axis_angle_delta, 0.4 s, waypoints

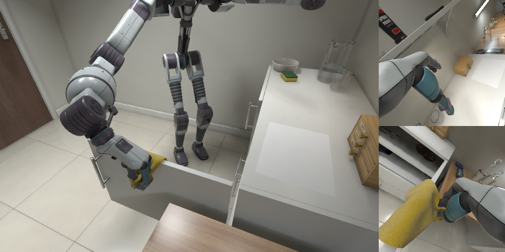R 850 -508 829, 1 0 -100, 71 70 1, 1, tips 21 45 153, 30 67 156, 6 67 154. L 668 263 1326, 17 2 -99, -98 -14 -17, 119, tips 22 14 152, 30 -130 154, 6 -130 154. Camera 1300 -513 1333, -76 30 -58, 38 93 -2

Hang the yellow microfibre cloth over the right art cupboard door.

right position: 0.2 -0.2 0.0; gripper: 7.1; thumb: 0.0 -3.3 0.0; index: 0.0 3.6 -0.2; middle: 0.0 3.6 0.1
left position: 0.0 0.0 0.0; rotation: 0.30 0.50 -0.81 0.1
